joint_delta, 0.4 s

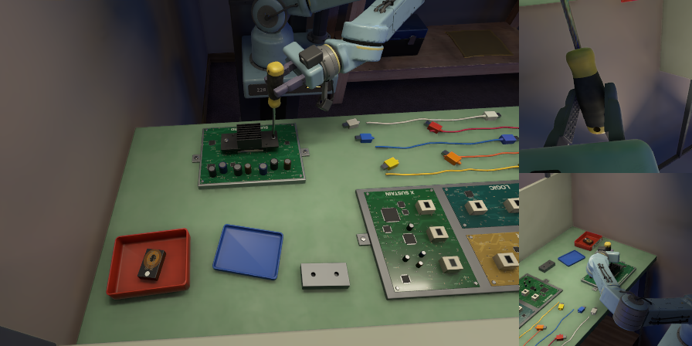R joints -70 68 -91 115 -11 27 70, 559 -26 189, 39 -89 -25, 91 40 -3, 30. Torso joints 464. Camera 1055 -79 570, -61 1 -79, 5 100 -3

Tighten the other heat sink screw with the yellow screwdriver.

R584549506352444831443470
